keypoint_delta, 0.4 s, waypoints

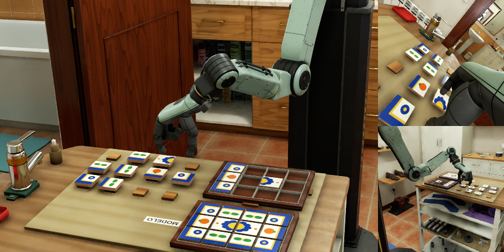R -68 718 1536, -1 100 5, -95 -3 32, 37, tips 19 17 149, 19 94 150, 8 52 89, -13 49 80. Camera 790, -2 39 92, 100 5 0

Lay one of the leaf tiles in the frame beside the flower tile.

R371530521531476588540477586t500500500i500500500m500500500r500500499
